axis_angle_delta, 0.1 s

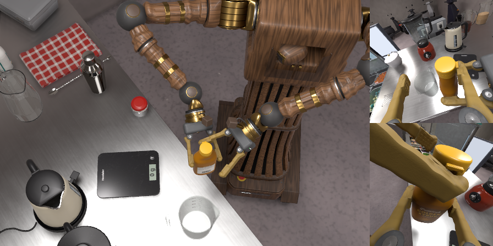R 510 -269 253, 86 32 -41, 35 -94 0, 71. L 530 -245 324, 56 -71 -43, -80 -60 -5, 100. Camera 1053 -263 1642, -43 -5 -90, -12 99 0

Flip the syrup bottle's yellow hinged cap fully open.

right position: -0.1 0.0 0.0; gripper: 5.8
left position: 0.0 0.0 2.1; rotation: -0.79 0.00 0.62 0.1
